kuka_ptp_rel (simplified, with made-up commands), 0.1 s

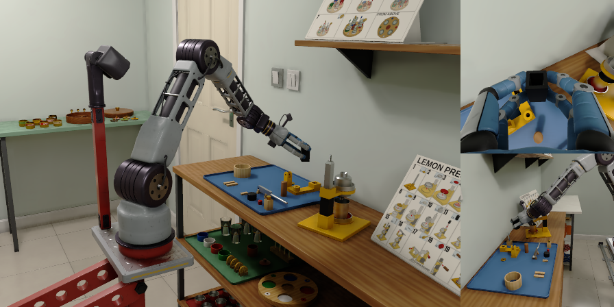R joints -24 31 103 -85 45 -150, 987 115 1008, 72 -45 -53, -51 -86 3, 25, tips 19 -21 146, 18 20 146, -18 20 146, -18 -21 146. Torso joints 346. Base. Camera -102 -1180 1449, 49 83 -26, 86 -50 1

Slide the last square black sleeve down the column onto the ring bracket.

PTP_REL {A1 1.06, A2 -1.53, A3 1.18, A4 0.86, A5 1.93, A6 0.38}
GRIP(10.3)
